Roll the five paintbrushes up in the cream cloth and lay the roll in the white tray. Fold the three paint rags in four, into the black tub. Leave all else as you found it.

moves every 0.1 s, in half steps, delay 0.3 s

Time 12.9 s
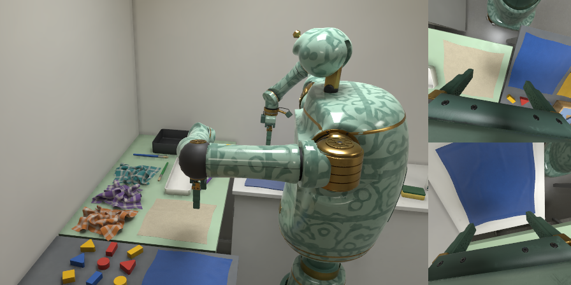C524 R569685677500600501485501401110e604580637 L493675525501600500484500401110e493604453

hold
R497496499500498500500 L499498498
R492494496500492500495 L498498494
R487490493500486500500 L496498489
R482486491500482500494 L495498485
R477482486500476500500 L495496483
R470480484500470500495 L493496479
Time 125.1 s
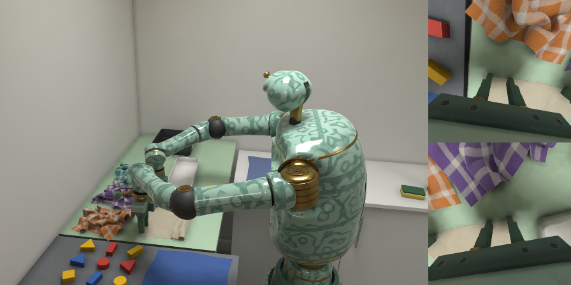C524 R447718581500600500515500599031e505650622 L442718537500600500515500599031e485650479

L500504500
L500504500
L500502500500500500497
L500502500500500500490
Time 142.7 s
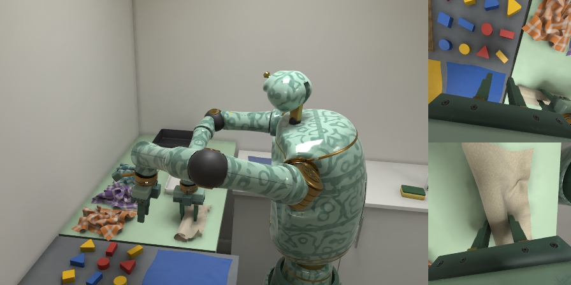C524 R481717555500600500599500485035e503641619 L449681502490599501515500599032e499606447

R501502502500500500495
hold
R500502500500500500495
hold
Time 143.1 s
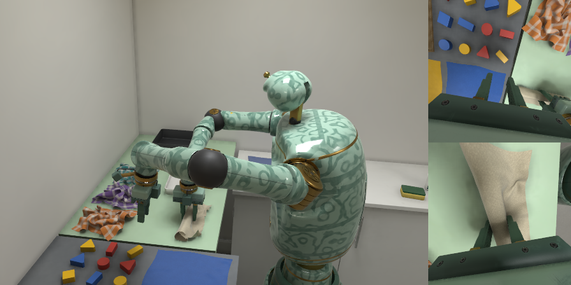C524 R481717554500600500599500485030e503641619 L449681502490599501515500599032e499606447

hold
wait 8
R501494502
R501484502
R501470502500500500505
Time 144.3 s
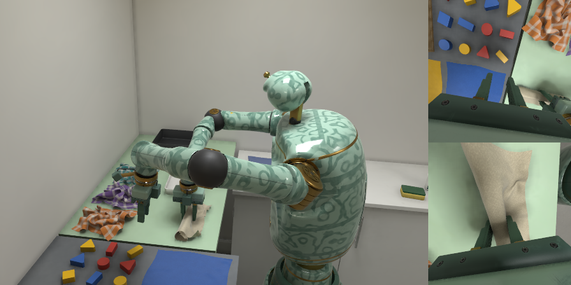C524 R481717554500600500599500485030e503641619 L449681502490599501515500599032e499606447

R501460502500500500505
R501446504500500500505
R501438504
R500436506500498500505e504454507
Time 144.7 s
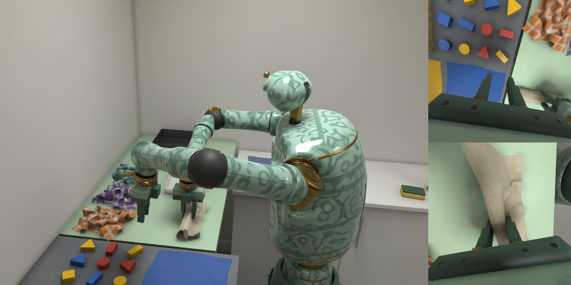C524 R481714555500600500599500485025e503639620 L449681502490599501515500599032e499606447

R499440509
R498450520500500500505
R496464533500500500500
R492478547500498500505
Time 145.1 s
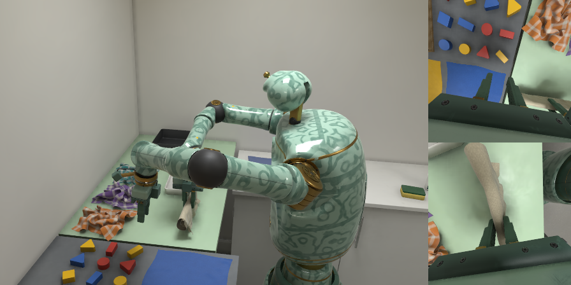C524 R481701556500600500599500486017e504629622 L449681502490599501515500599032e499606447

R488488554
R488494561
R489498564502498499500
R487500565
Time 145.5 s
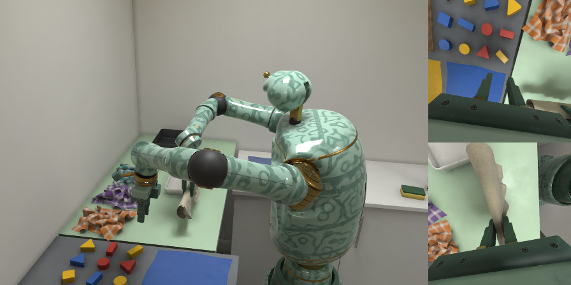C524 R479694563500600499599500486016e507625630 L449681502490599501515500599032e499606447

R487498565
R487498565500498500500
R489498564
R486498563
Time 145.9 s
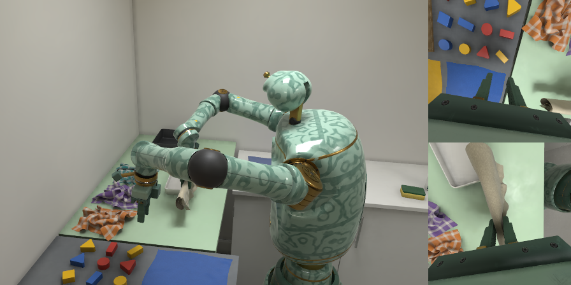C524 R477694575500600500599500487016e511625637 L449681502490599501515500599032e499606447

R486498563
R487498565502498499500
R489498564
R489498564501498502500
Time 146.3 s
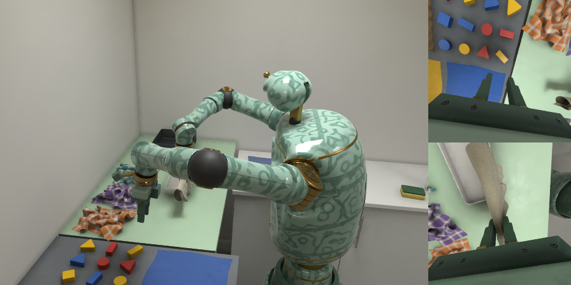C524 R473694590500600500599500488016e517625647 L449681502490599501515500599032e499606447

R488500562
R487500565500498500500
R487498565
R486498563
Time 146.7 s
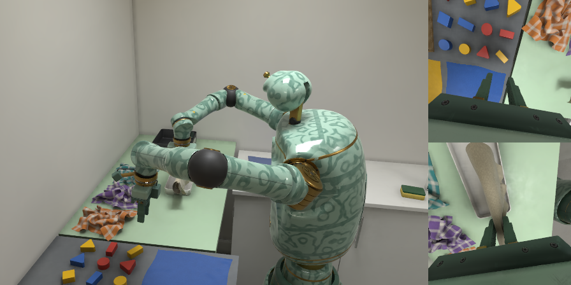C524 R471694604499600500599501490016e522625654 L449681502490599501515500599032e499606447

R488498562
R486498563503498501500
R486498563
R489502558500498500500
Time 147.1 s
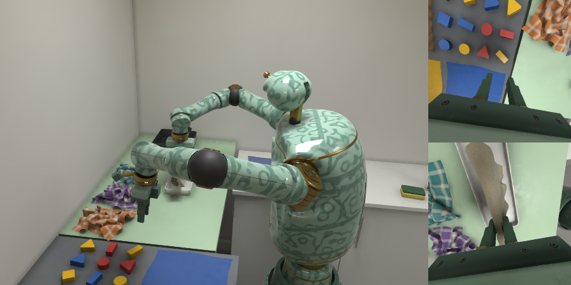C524 R468694616500600500600500490016e525625657 L449681502490599501515500599032e499606447

R490508555500498500500
R493522544
R496534533e501514504
R498540520e498514501
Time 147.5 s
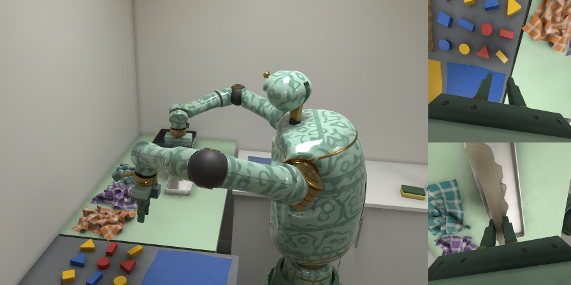C524 R465694629500600500600500492016e528626660 L449681502490599501515500599032e499606447

R499536511
R501530504
R503522503
R501510502
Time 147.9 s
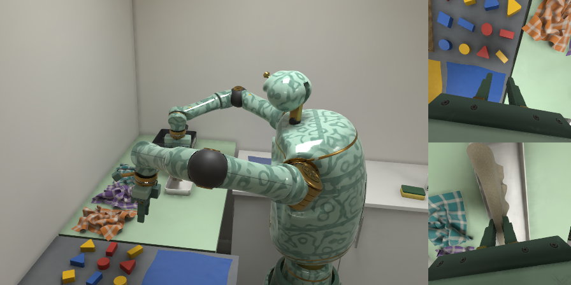C524 R464702636500600500600500492016e529629661 L449681502490599501515500599032e499606447

hold
hold
hold
hold
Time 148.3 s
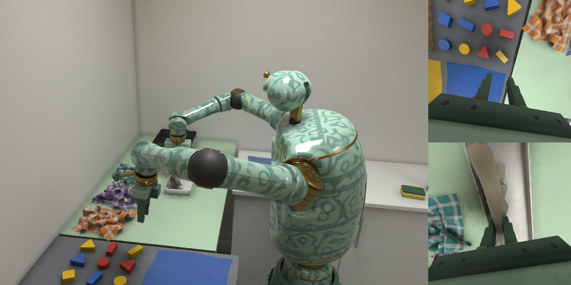C524 R464706637500600500600500492016e529631661 L449681502490599501515500599032e499606447

R502500499
R502502499
R503506501
R503508501498500501500
R504508501
R504506501
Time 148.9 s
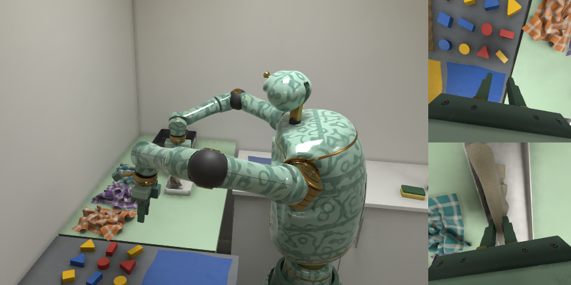C524 R464706637500600500600500492016e529631661 L449681502490599501515500599032e499606447

R506506500
R508506500
R510506499
R510506497
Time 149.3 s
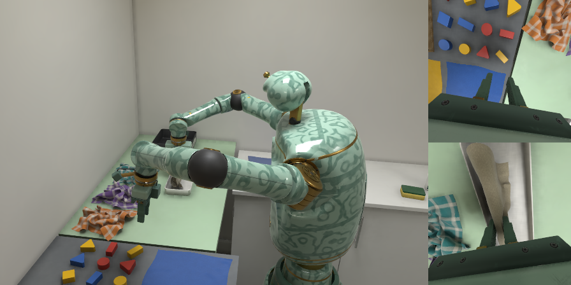C524 R464708637500600500600500492016e529632662 L449681502490599501515500599032e499606447

R510504497
R510504499
R511504501
R510506499
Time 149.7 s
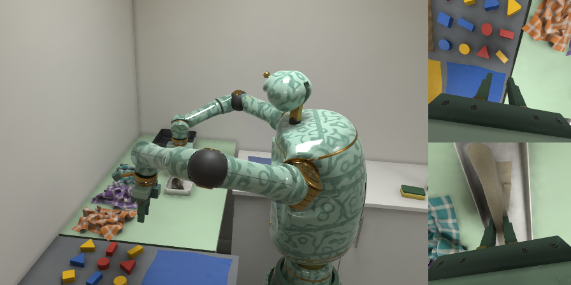C524 R466710637500600500600500492016e530633663 L449681502490599501515500599032e499606447

R510504499
R510504499
R510504499
R512506498499500498500
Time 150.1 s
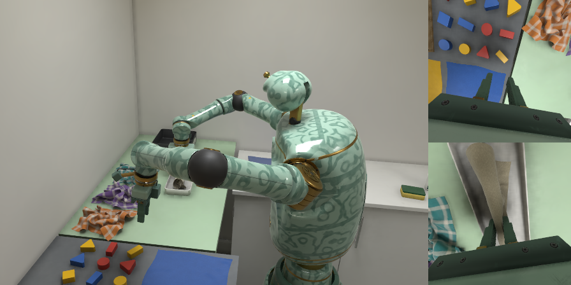C524 R468711637500600500600500492016e531634664 L449681502490599501515500599032e499606447

R512506498
R500498500500500500500
hold
hold
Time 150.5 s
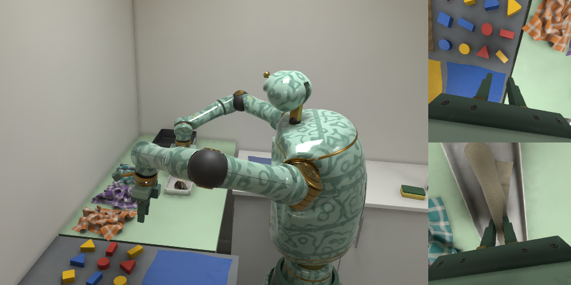C524 R470712636500600500600500492016e532634664 L449681502490599501515500599032e499606447

hold
hold
R500500500
hold
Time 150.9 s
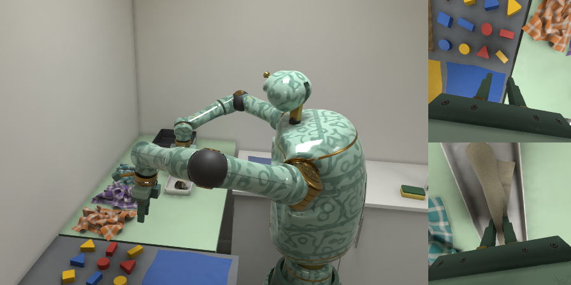C524 R470712637500600500600500492016e532634664 L449681502490599501515500599032e499606447

R500500500499500503500
R502500499500500506500
R504500499501500510500
R504500501500500515500
R504500501500500519500
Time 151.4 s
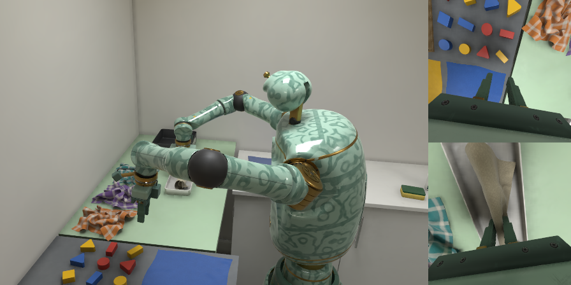C524 R469712637499600500600501492016e532634664 L449681502490599501515500599032e499606447

R504500501501500523500
R504502501501500525500
R506502500501500525500
R506502498501500523500
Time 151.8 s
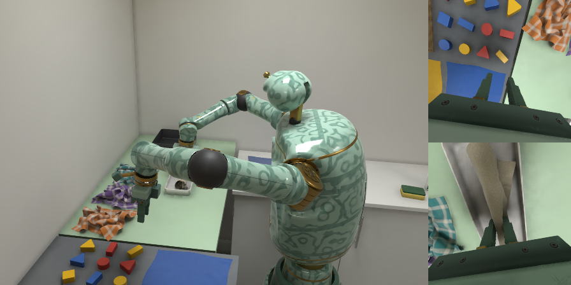C524 R470712637489599500599511492016e537635667 L449681502490599501515500599032e499606447

R506502498503500522500
R506502500503500524500
R508504500501500523500
R506504500500500519500
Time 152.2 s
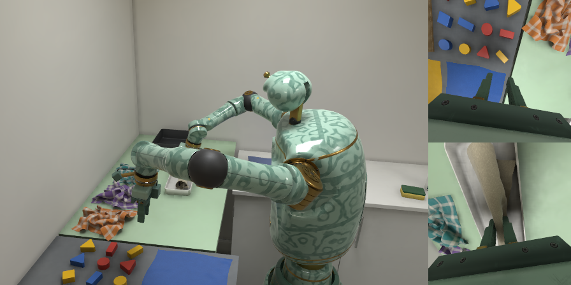C524 R471712637472596502596528492016e544636672 L449681502490599501515500599032e499606447

R506504500501500516500
R504504499502500512500
R504502499500500508500
hold
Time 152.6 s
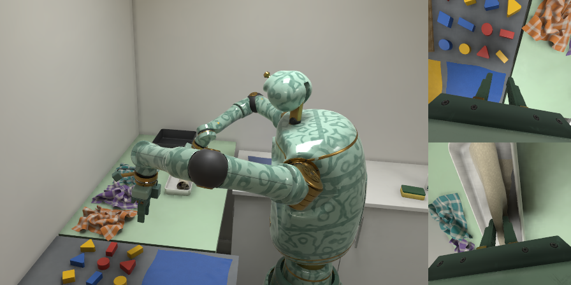C524 R472712636457590503590543493016e550639675 L449681502490599501515500599032e499606447

hold
hold
hold
hold
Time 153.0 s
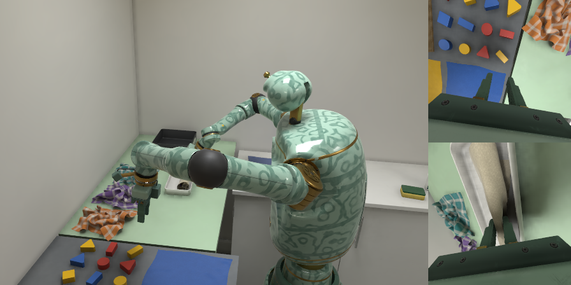C524 R472712636451587503587550493016e553640676 L449681502490599501515500599032e499606447

R500502500500500500517
R498500501
hold
R498498501
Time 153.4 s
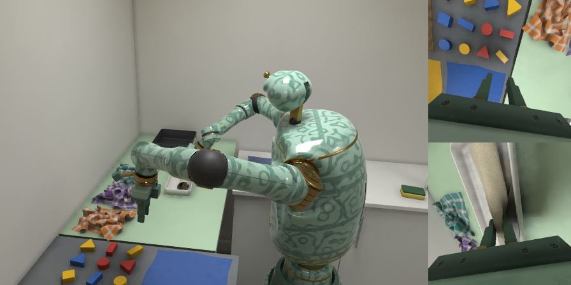C524 R472712636451587504587550493016e553640676 L449681502490599501515500599032e499606447

hold
hold
hold
R504494499
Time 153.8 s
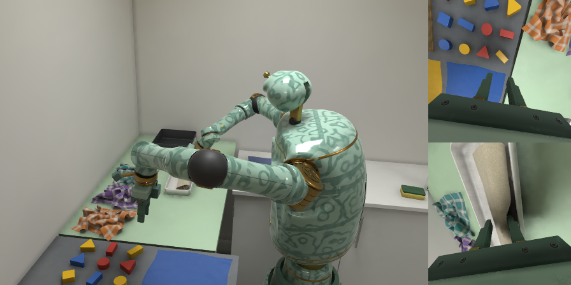C524 R472712636451587504587550493033e553640676 L449681502490599501515500599032e499606447

R506490500
R510486499
R512482498500500500503
R515476500
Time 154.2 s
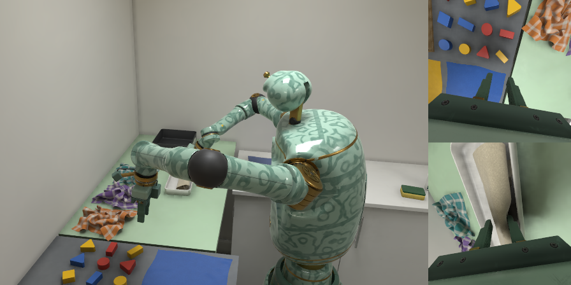C524 R472712636451587504587549493033e553640676 L449681502490599501515500599032e499606447

R516472499
R514470498501500496500
R512470498500500492500e503480501
R508470500498500488500
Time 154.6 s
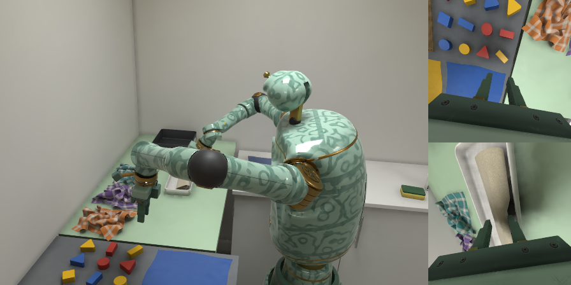C524 R474708636451587504587550493036e556639677 L449681502490599501515500599032e499606447

R506468500499500484500
R504468499498500482500
R504470499499500484500
R502472499500500485500
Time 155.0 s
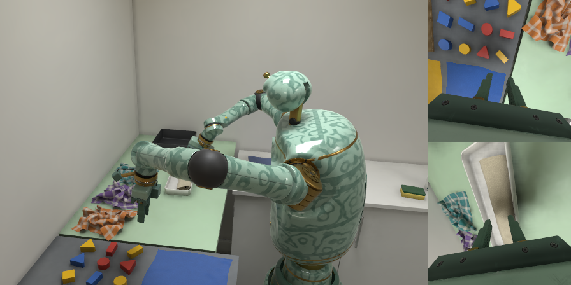C524 R477702636455589503589545493036e557635677 L449681502490599501515500599032e499606447

R502476499500500487500
R502482499500500492500
R502486499500500494500
hold
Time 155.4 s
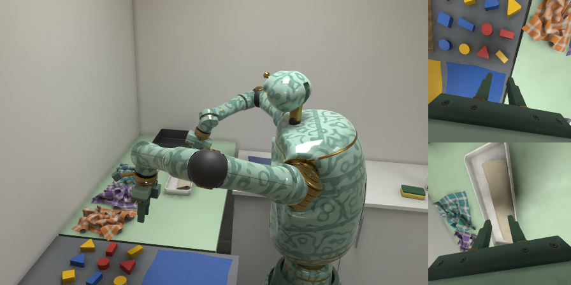C524 R477695636467594502594533493036e553631675 L449681502490599501515500599032e499606447

hold
hold
hold
R500498492500496500500 L501500502500502500500
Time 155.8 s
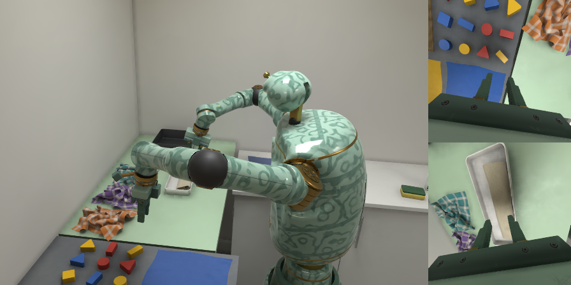C524 R478693636471596502595530493036e552630675 L449681502490599501515500599032e499606447

R496498480501490497500 L501502504
R492498469503482497500 L500506506499504498500
R487496460505478494496 L498508507499506498497
R484496448506472494500 L499510511499508498500
R481494439508466493500e444478467 L500510513499510498500
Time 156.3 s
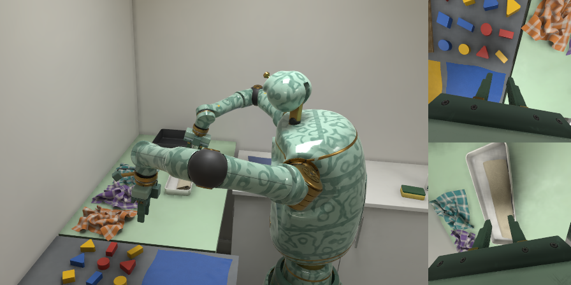C524 R477693633472596502596528498036e549630674 L449681503490599501516500599032e499607448

R481494435508464493500 L500510513499510498500
R481494435508464493496 L498512513499508498500
R482496436508464491500 L498512513499510498500
R480496435508464491500 L498512513499510498497
